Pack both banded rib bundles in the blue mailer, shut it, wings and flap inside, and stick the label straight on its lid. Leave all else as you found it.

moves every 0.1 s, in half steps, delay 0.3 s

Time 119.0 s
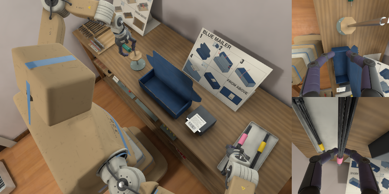C562 R578730294534583544417505555011t500487645i500515646e533648217 L453695425511599510575485565030t500524646i500477647e393611420

R403494536500450485500
R401496540500448485500
R401496542500450485500t500518492i500473487
R404496545500452485500t500516493i500476489e517496526
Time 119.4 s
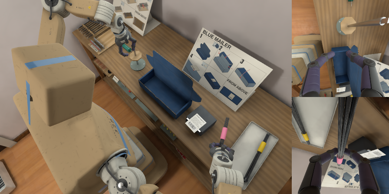C562 R558727300526581553405514527011t500487645i500515646e529649212 L454695425511599510575485565030t500524646i500477647e393611420

R408498551500454485500t500517492i500474487
R415498555500456487500t500512495i500482492
R419498558501460490500t500509496i500485494
R425496564501464490500i500486495
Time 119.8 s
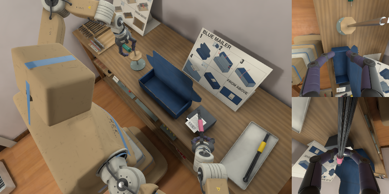C562 R538727310515579560404525492011t500487645i500515646e532649217 L453695425511599510575485565030t500524646i500477647e393611420

R432496569501470490500t500510496i500484494e531494594
R437496572501472492500t500510496i500486494e523490606
R441496580500474494500
R448496586500478494500t500512495i500482492
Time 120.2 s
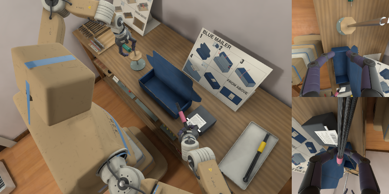C562 R522727325505578562411533467012t500487646i500515646e539649233 L454695425511599510575485565030t500524646i500477647e393611420

R453496590500482494500t500514494i500479491
R456496593501486496500t500516493i500477489
R459496596501488496500t500518492i500474487e480494611
R460496599501488496500t500519490i500471485
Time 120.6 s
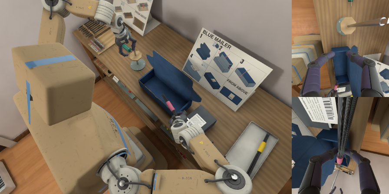C562 R512727343499578562420537452012t500487646i500515646e542648258 L453695425511599510575485565030t500524646i500477647e393611420

R461494597501488496500t500520490i500470484
R462494595501488496500
R465496592502488494500
R470496583501488496500
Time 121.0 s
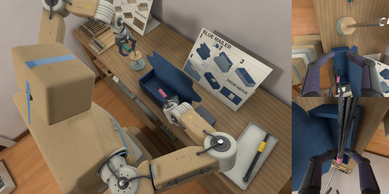C562 R503727365495578562426538445011t500487645i500515646e537647281 L453695425511599510575485565030t500524646i500477647e393611420

R479496554
R491494522501498498500
R499496504t500517492i500473487
R503496499503500499500t500511495i500481492
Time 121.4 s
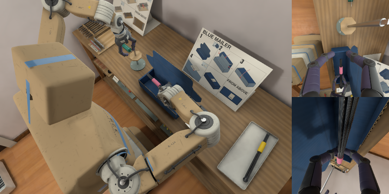C562 R497727382491579561431540439011t500488645i500515646e529649295 L453695425511599510575485565030t500524646i500477647e393611420

Rt500508497i500485495
R501498496
Ri500485494
hold
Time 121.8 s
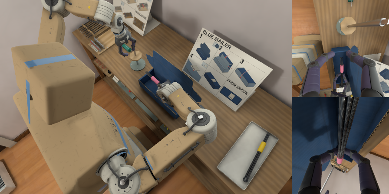C562 R497727383492578562432541439012t500487645i500515646e529649296 L453695425511599510575485565030t500524646i500477647e393611420

R502514501
R509546505e490530512
R513568511
R515574511t500511495i500484493
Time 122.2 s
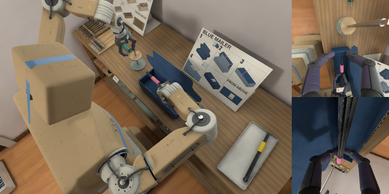C562 R497728383492578562432541440012t500486646i500515647e529650296 L453695425511599510575485565030t500524646i500477647e393611420

R516566509t500513494i500481491
R512552508t500515494i500478490
R513544506t500517492i500475488
R510536507t500519491i500472486
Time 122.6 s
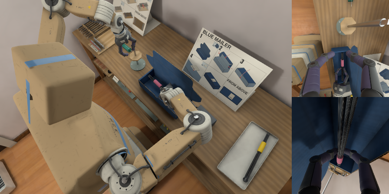C562 R500742386492578562432541439012t500487646i500515646e527657298 L453695425511599510575485565030t500524646i500477647e393611420

R509526505t500509496i500485494
R504512499t500499500i500500501
R501500498t500497500i500502500
Rt500496500i500505500
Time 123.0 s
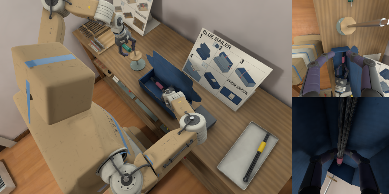C562 R502751388492578562432541439011t500487646i500515646e524665299 L453695425511599510575485565030t500524646i500477647e393611420

hold
hold
Ri500504501
Ri500504501
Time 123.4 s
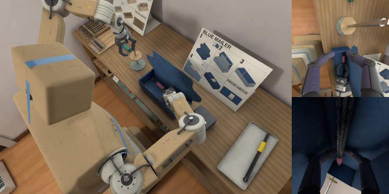C562 R503752388492578562432541440018t500482646i500517646e523666300 L453695425511599510575485565030t500524646i500477647e393611420

hold
Ri500505501
hold
Ri500506502
hold
R496486492
R488462486i500506502
R482434484t500495500i500506500
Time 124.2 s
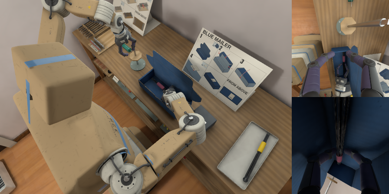C562 R503752388492578562432541440020t500482646i500518646e523666300 L453695425511599510575485565030t500524646i500477647e393611420

R481416481i500501499e519438491
R486410477
R493410470499504502500
R510422455499510504500i500499500
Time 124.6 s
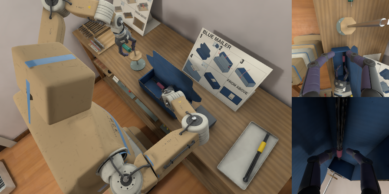C562 R500743386492578562432541440028t500480646i500524647e527658297 L453695425511599510575485565030t500524646i500477647e393611420

R536450432498518508500
R554472416499524510500
R560476410499528510500
R563478407499528510500e536484406
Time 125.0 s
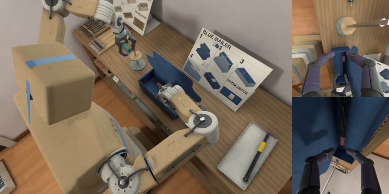C562 R501726378494578562428540443030t500477646i500523647e533647289 L453695425511599510575485565030t500524646i500477647e393611420

R563480409499528510500e528480406
R563480409499528510500
R560480410499528510500
R559480412499528510500
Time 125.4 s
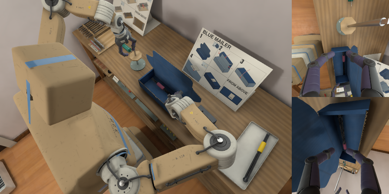C562 R513722359501578563416534459030t500477646i500523647e540644269 L453695425511599510575485565030t500524646i500477647e393611420

R564480411497528510500
R565484416498528508500
R570488419499528510500
R574492425499528510500e480502416
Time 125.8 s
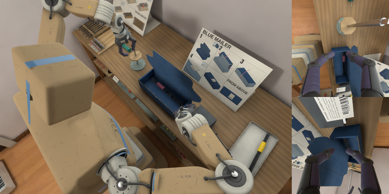C562 R525718342508578562407529475030t500477646i500523647e542643252 L453695425511599510575485565030t500524646i500477647e393611420

R578496432499528510500e481500435
R583500438499528508500
R587504444498528508500
R590510449498528508500
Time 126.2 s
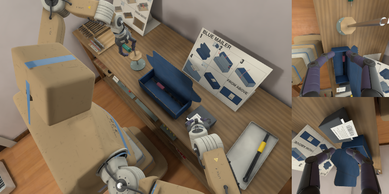C562 R541716323515579559402521497030t500477646i500523647e537643227 L453695425511599510575485565030t500524646i500477647e393611420

R592512454499528508500
R594512454499528508500
R594512454499528508500
R594512454499528508500
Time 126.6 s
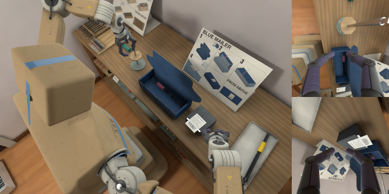C562 R561718311521581555402514517030t500477646i500523647e534645220 L454695425511599510575485565030t500524646i500477647e393611420

R596512455498528508500e509496526
R594512456498528508500
R594512456498530508500
R592514456499528508500
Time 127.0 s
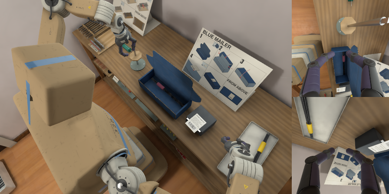C562 R581721300526583550407507536030t500477646i500523647e535646222 L454695425511599510575485565030t500524646i500477647e393611420

R589510459500526506500
R568506469499522504500
R535502484
R511498493498504499500
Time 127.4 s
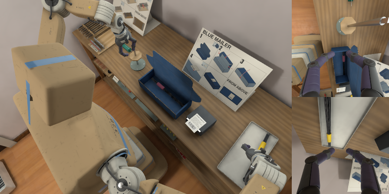C562 R602725290529585544416501554030t500477646i500523647e538647230 L454695425511599510575485565030t500524646i500477647e393611420

hold
hold
hold
hold
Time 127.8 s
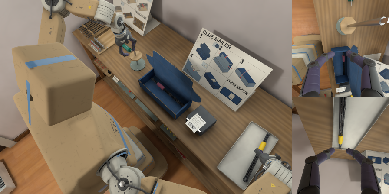C562 R610726286530586541420499560030t500477646i500523647e539648234 L454695425511599510575485565030t500524646i500477647e393611420

hold
R494496505
hold
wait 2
R498526506
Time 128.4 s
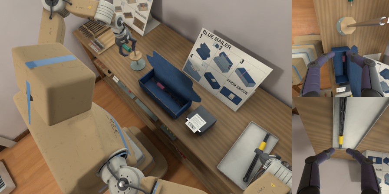C562 R609726287531586541420500560030t500477646i500523647e539648234 L454695425511599510575485565030t500524646i500477647e393611420

R499558508
R501570509
R500564506501502498500
R497556503
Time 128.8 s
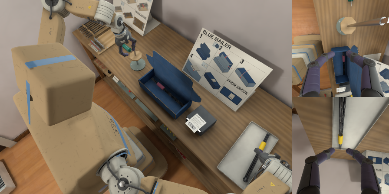C562 R610730288531586541420500560030t500477646i500523647e540651237 L453695425511599510575485565030t500524646i500477647e393611420

R497548501
R495540503
R492532504
R487526507
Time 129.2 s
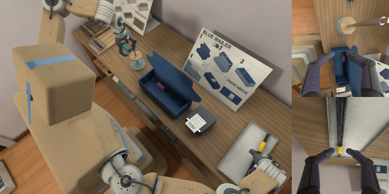C562 R610744289531586541421500561030t500477646i500523647e540659242 L454695425511599510575485565030t500524646i500477647e393611420

R485520508
R486510506
hold
hold
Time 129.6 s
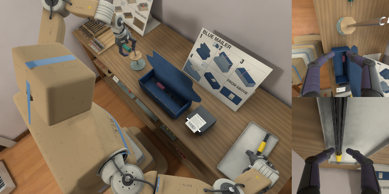C562 R609751290531586541421500561030t500477646i500523647e540663244 L454695425511599510575485565030t500524646i500477647e393611420

Rt500505500i500495500
hold
hold
Rt500505500i500495500
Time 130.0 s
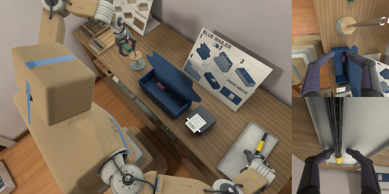C562 R608753291532586541421500561029t500477646i500522646e540663243 L454695425511599510575485565030t500524646i500477647e393611420

Rt500505500i500495500
Rt500505500
Rt500505500i500495500
Rt500504498i500494498
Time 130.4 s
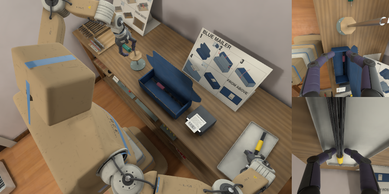C562 R608753291532586541421500561017t500483646i500516647e540663243 L454695425511599510575485565030t500524646i500477647e393611420

Rt500512495i500482492
Rt500519490i500472485
Rt500521490i500470484
Rt500521490
hold
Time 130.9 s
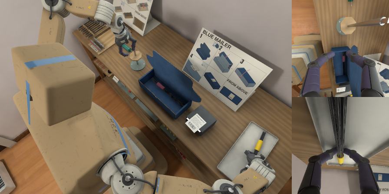C562 R608753291532586541421500561012t500485646i500514646e540663243 L454695425511599510575485565030t500524646i500477647e393611420

Ri500471484
hold
R496492499
R494470498
R487444496500498500500t500518492i500474486e502458473
R463426490500492500500t500515494i500477489e498444447
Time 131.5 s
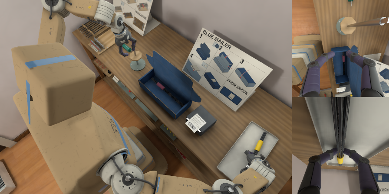C562 R608753291531586541421500561011t500486645i500513646e540663243 L454695425511599510575485565030t500524646i500477647e393611420

R441424481500488500500t500517492i500474487e488446427
R427426479500484500500t500519491i500472485
R421430483499482502500t500520490i500471484
R420442496499480502500
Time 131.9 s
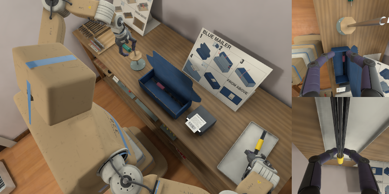C562 R601740289530586542418501557011t500485645i500513646e538653231 L454695425511599510575485565030t500524646i500477647e393611420

R415456509501478503500
R407470521501476503500
R406484531499474502500
R401492540500472500500
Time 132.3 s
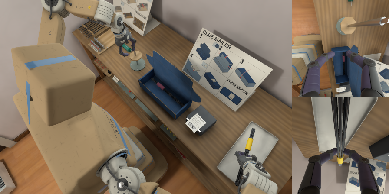C562 R584728288524586546411500545011t500486645i500513646e532648217 L454695425511599510575485565030t500524646i500477647e393611420

R401496542500470500500
R400496544501470503500
R404496545501472503500
R405496548500472500500e518494529
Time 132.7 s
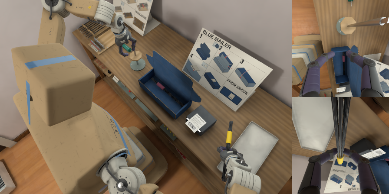C562 R567726295516586549405501530011t500486645i500513646e531648214 L454695425511599510575485565030t500524646i500477647e393611420

R408496551500472500500t500517492i500474486e521492538
R413496556500472500500t500511496i500482492e525494552
R416496561499472502500t500509497i500485494e529492562
R423496564501472503500t500508497i500486494e527492574
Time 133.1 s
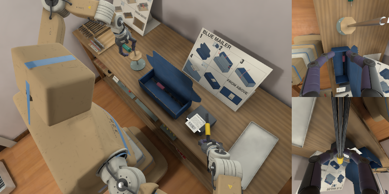C562 R545726306505586551400501507011t500486645i500513646e533647219 L454695425511599510575485565030t500524646i500477647e393611420

R428496569502472501500t500510496i500485494
R432496575500474500500t500513495i500482492
R437496579500474500500t500515494i500479490
R442496582500474500500t500517493i500476488
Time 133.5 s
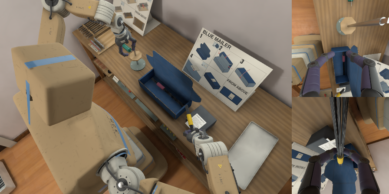C562 R528726321493586551401500487012t500485646i500513646e539646234 L454695425511599510575485565030t500524646i500477647e393611420

R446496586502474501500t500519491i500473486e504496606
R450496591502474501500t500520490i500470484
R456496593500474500500
R455496595500476500500
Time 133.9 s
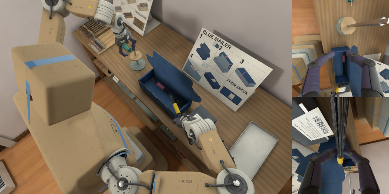C562 R517726336485586549405500470012t500485646i500513646e542646250 L453695425511599510575485565030t500524646i500477647e393611420

R455496597502476501500
R455496597503476499500
R458496594501476498500
R458496592501476498500e440498603
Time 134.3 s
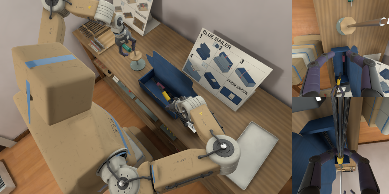C562 R508726357475586545412499453011t500486645i500513646e539645273 L453695425511599510575485565030t500524646i500477647e393611420

R461496584503478499500e436502589
R475496553503486499500e455504557
R489496522502494501500e477502526
Rt500517492i500473486
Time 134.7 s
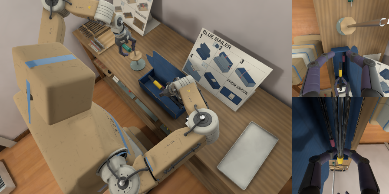C562 R499726377468586539422499437011t500486645i500513646e529646295 L453695425511599510575485565030t500524646i500477647e393611420

Rt500511496i500482492
Rt500508497i500486494
hold
hold
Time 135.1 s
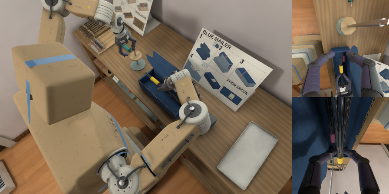C562 R497726383466586539425500434011t500486645i500513646e524646302 L453695425511599510575485565030t500524646i500477647e393610420

hold
R501498496
R504498493
hold
hold
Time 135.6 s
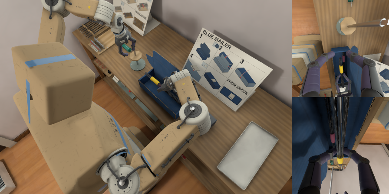C562 R497726383466586539425500434012t500485646i500513646e524646302 L453695425511599510575485565030t500524646i500477647e393611420

hold
R500530500
R504564501
R506578502t500511496i500485494
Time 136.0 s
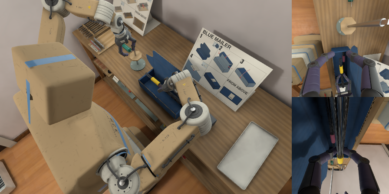C562 R497726382466586539425500434012t500485646i500513646e524646302 L453695425511599510575485565030t500524646i500477647e393611420

R506574502t500513495i500482492
R504562499t500515494i500479490
R503552499t500517492i500476487
R501544496t500519491i500473486
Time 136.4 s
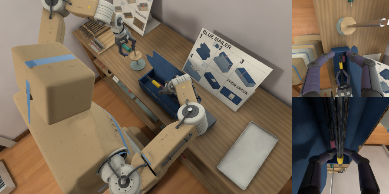C562 R498740383465586538425499434012t500485646i500513646e521656305 L453695425511599510575485565030t500524646i500477647e393611420

R499536497t500515493i500478489
R501520498t500505498i500492497
Rt500499500i500501500
Rt500497500i500503500
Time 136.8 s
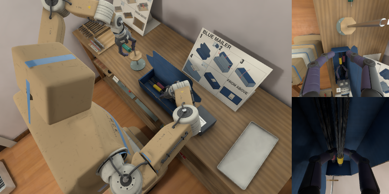C562 R499751384465586539425500434011t500486646i500513646e517664307 L453695425511599510575485565030t500524646i500477647e393611420

Rt500496500i500504500
hold
hold
R499498496
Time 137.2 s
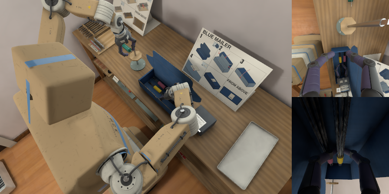C562 R499753384466586539425500434017t500483646i500516646e517664307 L453695425511599510575485565030t500524646i500477647e393611420

hold
hold
hold
R499470496t500499500 L532498506
